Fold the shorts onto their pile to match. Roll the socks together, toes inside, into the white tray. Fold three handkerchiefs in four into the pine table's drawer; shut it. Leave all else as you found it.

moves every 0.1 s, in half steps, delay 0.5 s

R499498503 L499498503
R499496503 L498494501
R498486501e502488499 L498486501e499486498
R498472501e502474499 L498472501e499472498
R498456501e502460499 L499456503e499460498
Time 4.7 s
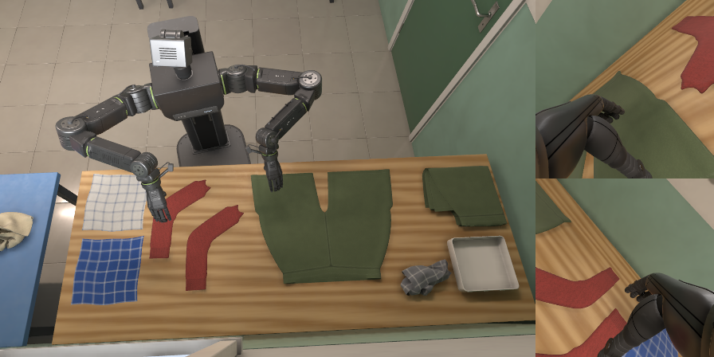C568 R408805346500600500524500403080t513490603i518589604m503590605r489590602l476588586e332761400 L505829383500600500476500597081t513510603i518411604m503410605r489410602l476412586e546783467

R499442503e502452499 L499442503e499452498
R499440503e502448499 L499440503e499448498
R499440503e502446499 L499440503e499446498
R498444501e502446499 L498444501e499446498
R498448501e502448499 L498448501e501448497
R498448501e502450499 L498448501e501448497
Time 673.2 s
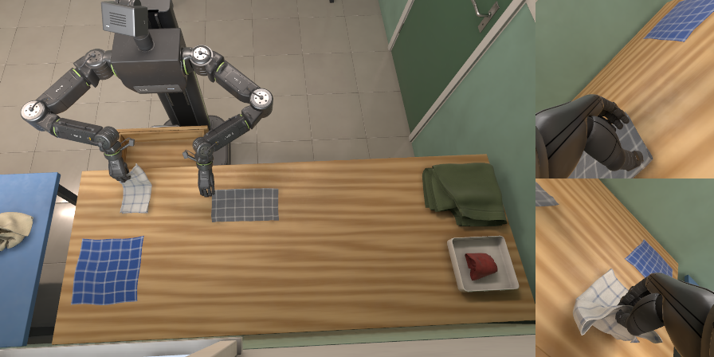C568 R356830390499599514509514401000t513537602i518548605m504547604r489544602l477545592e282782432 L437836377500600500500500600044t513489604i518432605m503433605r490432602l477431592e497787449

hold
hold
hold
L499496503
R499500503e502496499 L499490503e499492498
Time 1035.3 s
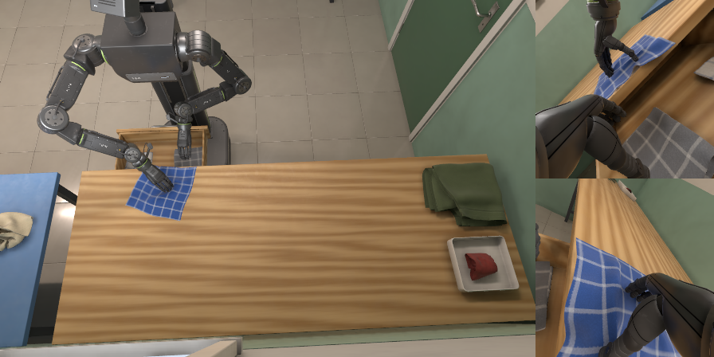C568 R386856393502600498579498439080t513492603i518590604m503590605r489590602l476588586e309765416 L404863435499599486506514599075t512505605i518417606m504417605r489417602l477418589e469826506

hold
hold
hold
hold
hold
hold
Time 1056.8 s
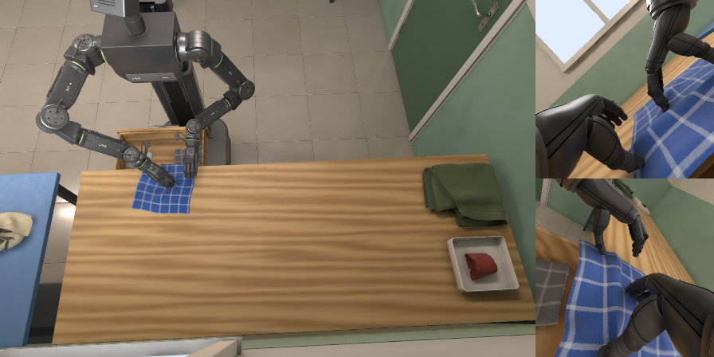C568 R386856397502600499588498453080t514493603i518590604m504590605r489590602l476588586e310762415 L415851401497582443504557582054t513492605i518425605m503426605r489425602l477426592e473825497

Lt500513498
Lt501514498
hold
hold
Lt500514498
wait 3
Lt500512498
Lt501511498
Lt501510498
Lt501509498
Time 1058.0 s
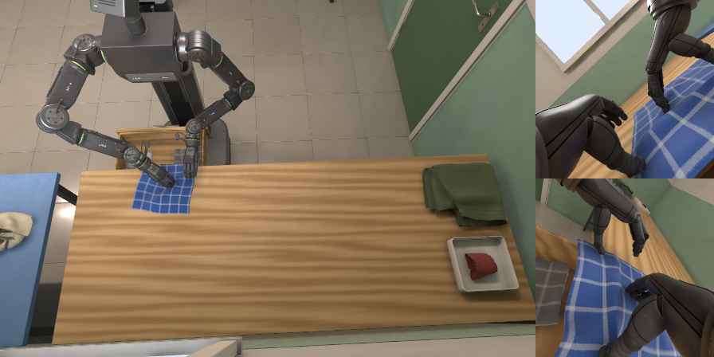C568 R386856397502600499588498453080t513493603i518590604m503590605r489590602l476588586e310762415 L415851401497582443504557582057t513495604i518425605m503426605r489425602l477425592e473825497

Lt501508498
hold
Lt501508499
Lt500509499
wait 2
Lt500509499
Lt500510499
Rm500496501
Lt500510499
Lt500510499
Lt500509499
R498510504 Lt500510499
Lt500509499
Rm501495502 Lt499510499
Lt500509499
Lt499510499
Lt500509499
Rm501495501 Lt499510499
Lt500508499
Lt499510499
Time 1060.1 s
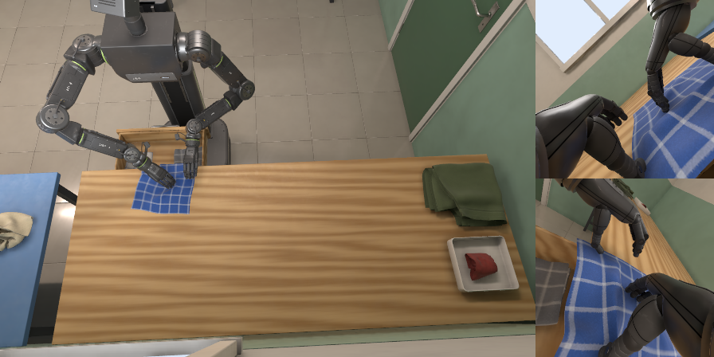C568 R386856397502600499588498453080t513493603i518590604m503590605r489590602l476588586e310762415 L415851401497582443504557582059t513498602i518425605m503426605r489425602l477425592e473825497

Rt502500500 Lt499508499
Lt499510499
Lt499508499
Lt499510499
Lt499508499
Lt499510499
Lt499508499
Lt499510499
Lt499508499
Rt503501500 Lt499510499
Lt499508499
Lt499510499
Lt499508499
Lt499510499
Lt499508499
Lt499510498
Rt502500500 Lt499508499
Rm502495502 Lt499510499
Lt499508499
Lt499509499
Rt501501500 Lt499508499
Lt499510499
Rm501495501 Lt500508499
Lt499510499
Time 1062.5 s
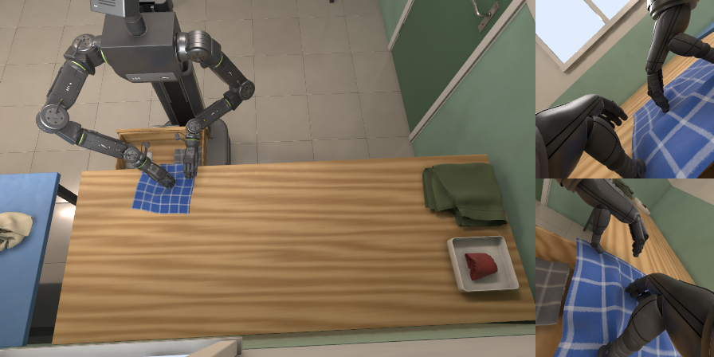C568 R386856397502600499588498453080t514493602i518590604m504590605r489590602l476588586e310762415 L415851401497582443504557582060t512498602i518425605m503426605r489425602l477425592e473825497

Rt500501500 Lt500508499
Lt499510499
Lt500508499
Lt499509499
Rm501494502 Lt500508499
Lt499509499
Lt500508499
Lt499509499
Rt500501500m500494501 Lt500508499
Lt499510499
Lt500508499
Rt500501501 Lt499510499
Lt500508499
Lt499509499
Rt500501500 Lt499508499
Rt499501500m501495502 Lt499509499
Lt499508499
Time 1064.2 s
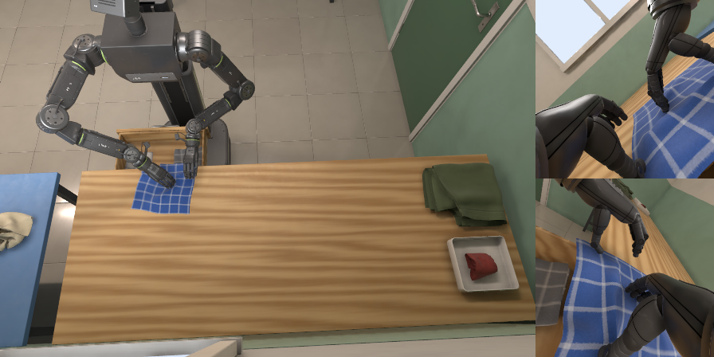C568 R386856397502600499588497453080t514493602i518590604m503590605r489590602l476588586e310763415 L415851401497582443504557582060t513498602i518425605m503426605r489425602l477425592e473825497

Lt499509499
Lt499508499
Rm502495501 Lt499509499
Lt500508499
Lt499509499
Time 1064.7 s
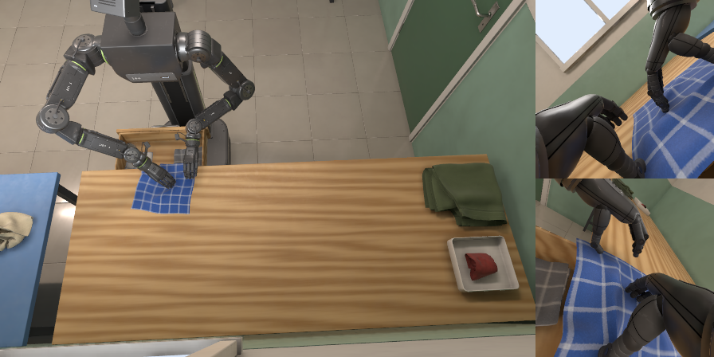C568 R386856397502600499588497453080t514493602i518590604m503590605r489590602l476588586e310762415 L415851401497582443504557582060t512498602i518425605m503426605r489425602l477425592e473825497

Lt500508499
Lt499509499
Lt499508499
Lt499509499
Lt499508499
Lt499509499
Lt499508499
Lt499509499
Lt499508499
Lt499509499
Rt498501500 Lt500508499
Lt499509499
Lt500508499
Rt498503502i500498501m501490502r500498500l500498501 Lt499509499
R498504504501500502500t498503501i500499501m501493502r500499500l500499500 L501502502t500508499
R496496505501504502500i500498501m501489501r500498500l500498501 L501498502t499509499
R495486503500506500500t498502499m501493501r500501500l500501500 L499492503t500508499
R495476503499510498500t499502500m501492500r500498500l500499501 L499488503t499509499
R496466505498510497500t500497501m500502500r501500500l500501500e486484504 L500484504
R496464505498512497500t501498501i500499500m499501499r500497500l500498501 L500484504t500504500r500499500
R491468508496516493500t501498501i500498501m499505499r500499500 L500486507t500493503i500502500m500501500r500502500l500501500
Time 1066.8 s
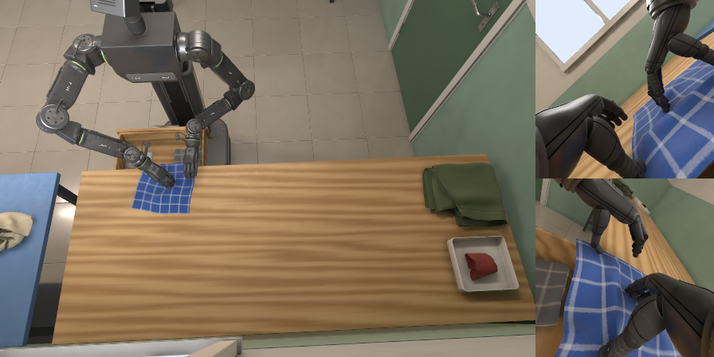C568 R387856397502600499588498453080t513494603i518589604m504588606r489588602l476586587e310762415 L415851401497582443504557582060t513498602i518425605m503426605r489425602l477425592e473825497

R484474512492524491500t501501500m499502499r499500500 L498488513t501485504i500505500m500502500r500506500l500505500
R470476521490532487500t500502500i500497500r500498500l500499500 L496492521497502499500t501491503i500499500m500499500r500499500l500497499
R460476530487538487500t500501500i500498500r500500499l500499501 L496494531i500497500m500498500r500496500l499494498
R449478539486538485500t500502500i500497500r500495500 L495496538497502499500i500495500m500497500l499494498e509494523
R446482545484538486500t500510501i500497501m500496500r500495500 L495494541i500498500m500499500r500498500l499497499e510492524
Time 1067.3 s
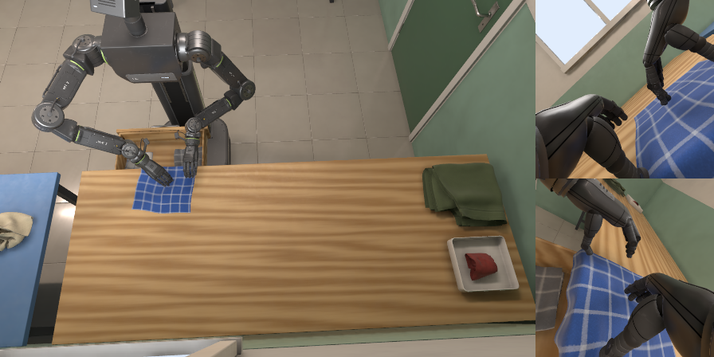C568 R386850397503600497584496446078t512493604i518587605m504582606r490587602l477585588e307760416 L415848401497582443504557582069t512507601i518426605m503426605r489425602l477425592e474825497

R449490550483538484500t500503500i500497500m500497500r500497500 L496498540498502501500t500501500i500499500m500499500r500499500l500497499
R452498555482536485500t500510501i500495501m500497500r500497500l500499501 L498500539498502501500
R456504562480534487500t501518500i500490500m500495500e460562550 L499504536497502499500t500501500i500499500m500499500r500499500l500497499
R458510573478530488500t500499500i500501500m500499500r500498500l500498501e468568555 L497508537497502499500
R461516578477528489500t500503500i500499500m500497500e471582567 L499512536496502500500t500501500i500499500m500499500r500499500l500499500
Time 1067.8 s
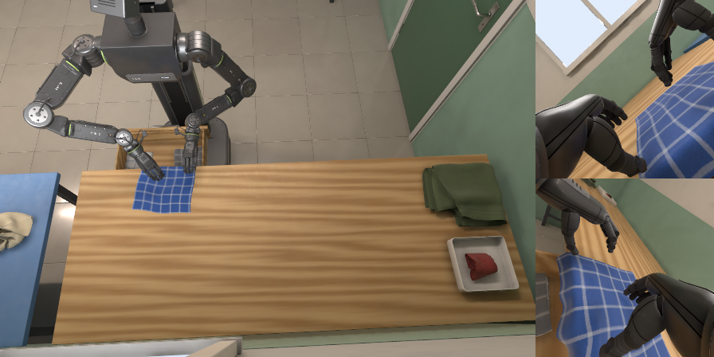C568 R379845402511599488568484429075t512495604i518583605m503584605r489584602l477582589e293768423 L415847406497581442505558581060t513497605i518424605m503424605r489424602l477425592e475824500

R464522579477530489500t500490499i500502499r500498500l500499500e473596582 L498514534
R470526566475530490500i500500499m500499500r500499500e486598584 L499518529496502500500t500501500i500499500m500499500l500499500
R478528549474530488500t500494499l500501500e496598589 L499520524
R489536523472528489500m500501500l500500501e509594586 L500526519496500500500t500501500i500499500m500499500r500499500l500498499
R498546501470526490500t500499500e522590581 L501534516496500500500
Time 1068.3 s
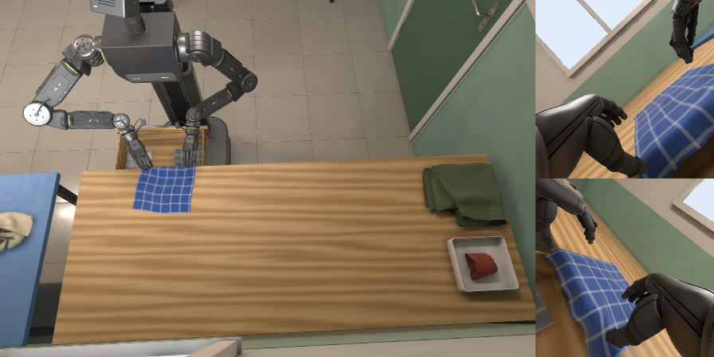C568 R369845414516594471547467418057t513508606i518577606m503579605r489580602l477580590e282781434 L414847414496580441506560580062t513498605i518423605m503423605r489423602l477422591e477822506

R503550486470524493500t500499500i500501500r500501500l501500500e531578565 L501538513494500501500t500501500i500499500m500499500
R506548480474520495500l500502499e534566552 L500538512
R506536482479514496500e529546536 L500530507496500500500
R504522491e517526520
hold
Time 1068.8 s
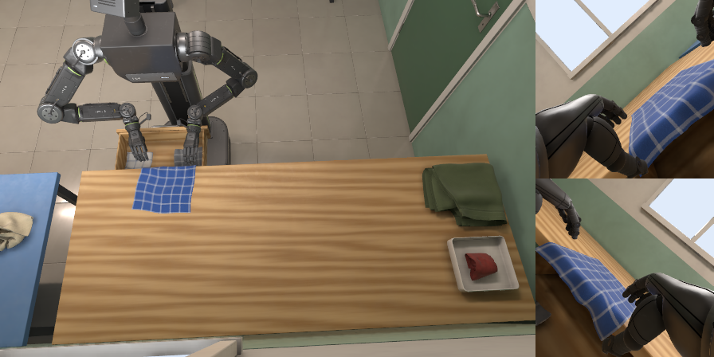C568 R364850423515586451525449418064t513501604i518578605m503578605r489578602l477580590e279800451 L414852419495578438506562578064t513499605i518422605m503422605r489422602l477421590e477821511

hold
hold
hold
hold
R500502496t500498500i500502500m500502500r500502500l499504499 L502502496t500502500i500498500m500498500r500498500l500499500
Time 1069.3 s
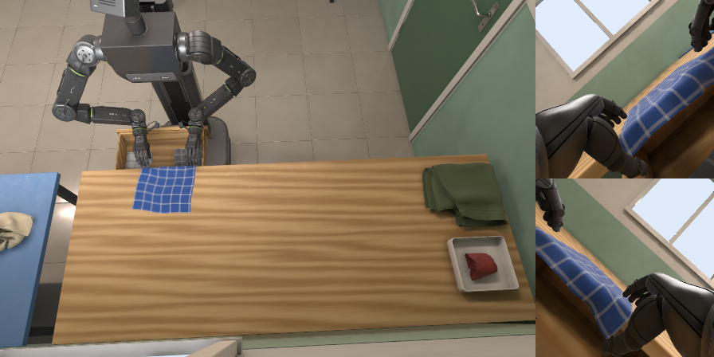C568 R365858419512577437514436424066t513500604i518579605m503578605r489579602l478578591e285813462 L414858421495576436506565576066t513500605i518422605m503422605r489422602l477420590e475822513

R496504490497502499500t500497500m500503500e501506509 L504506491497500499500t500503500i500497500m500497500r500497500l500498499
R495506484496504500500t500496500i500503500m500504500r500503500l499504498e502510515 L506508487496498500500t500503500i500496500m500496500r500496500l500497499
R493508485494506499500t500498500e504512518 L505510485496498500500t500502500
R494510487t500498500i500502500m500502500r500502500l500502499e505512516 L504514488496498500500t500502500m500498500r500498500
R498514492497504499500l500501500e506512517 L503516493
R498520497i500501500e508512516 L502520496
R500522500e509512518 L502520499
R500520500e506512517 L500518500
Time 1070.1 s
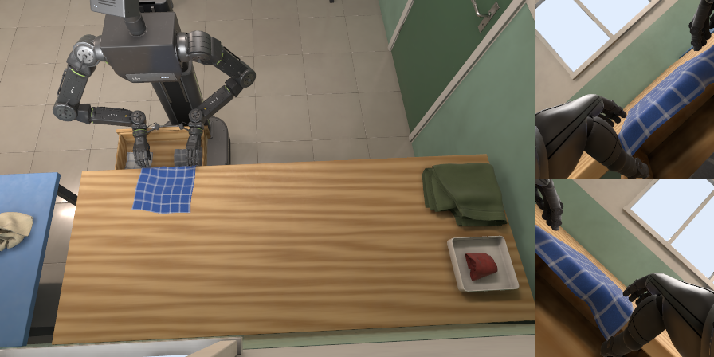C568 R364859418511576436513435425071t512497604i518581605m503581605r489581602l477581589e285814463 L414859419495576435506565575071t513503605i518419605m503419605r489419602l477420590e474822513

R500514500e503510517 L500512500
R501508497l500501500e502508515 L500506500
R500504493e501506513 L501504497500498500500
R502502487e502504511 L500502493
R501502483i500498501e502504508 L499502491
